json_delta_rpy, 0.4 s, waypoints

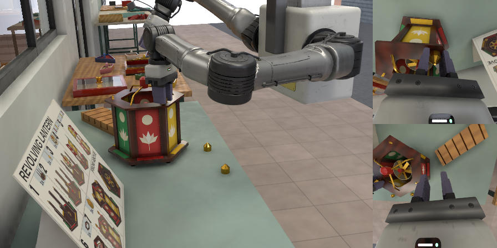R 466 -240 321, 52 -1 -85, -1 -100 0, 27. L 482 22 206, 0 1 -100, 73 69 1, 25. Base. Camera 768 1149 548, -28 -90 -35, -95 31 -3

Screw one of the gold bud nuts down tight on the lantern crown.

{"right": {"position": {"x": 0.1, "y": -0.1, "z": 0.3}}, "left": {"position": {"x": 0.4, "y": -0.2, "z": 1.0}, "rotation": {"roll": -0.3, "pitch": -0.1, "yaw": -22.3}, "grip": 0.42}, "base": {"forward": -0.7, "left": 0.1, "turn_left": 0.0}}
